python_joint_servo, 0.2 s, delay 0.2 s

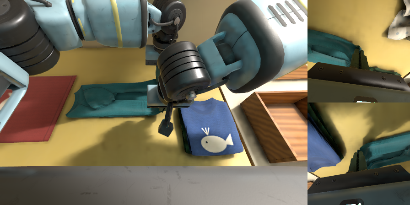R joints 144 21 -104 126 -95 73 -77, 416 -32 58, 24 7 -97, -4 100 6, 4. L joints 134 2 -100 70 -76 90 68, 549 -23 57, -9 6 -99, 3 -100 -6, 4. Torso joints 268. Base. Head 0 58. Camera 224 0 394, 53 0 -85, 0 -100 0
right.servo_j([2.508, 0.365, -1.819, 2.192, -1.663, 1.282, -1.335])
right.gripper.move(0.004)
left.servo_j([2.337, 0.033, -1.737, 1.213, -1.321, 1.564, 1.190])
left.gripper.move(0.004)
torso.move(0.268)
base.move(0.000, 0.000, 0.000)
head.move(0.000, 1.012)

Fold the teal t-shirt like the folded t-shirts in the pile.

right.servo_j([2.567, 0.263, -1.763, 2.101, -1.536, 1.382, -1.350])
right.gripper.move(0.006)
left.servo_j([2.371, 0.134, -1.680, 1.302, -1.288, 1.556, 1.184])
left.gripper.move(0.000)
